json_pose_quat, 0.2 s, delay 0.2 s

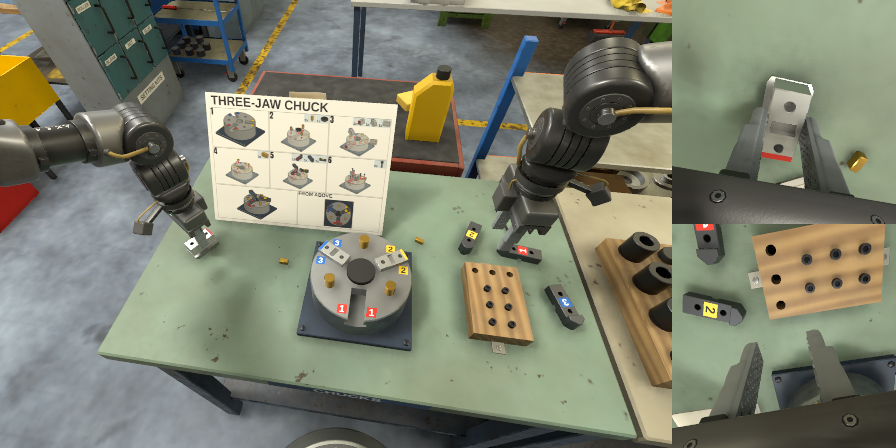R 480 -305 171, 0 0 -100, -100 9 0, 38. L 571 313 40, 1 0 -100, 67 74 1, 28. Base. Camera 126 -1 651, 62 0 -78, -1 -100 0
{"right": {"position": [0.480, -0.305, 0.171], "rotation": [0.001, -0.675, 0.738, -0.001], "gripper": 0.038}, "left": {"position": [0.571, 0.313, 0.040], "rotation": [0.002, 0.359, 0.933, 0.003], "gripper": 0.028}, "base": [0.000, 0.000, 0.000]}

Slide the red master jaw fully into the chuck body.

{"left": {"position": [0.565, 0.310, 0.053], "rotation": [0.002, 0.375, 0.927, 0.003], "gripper": 0.000}}
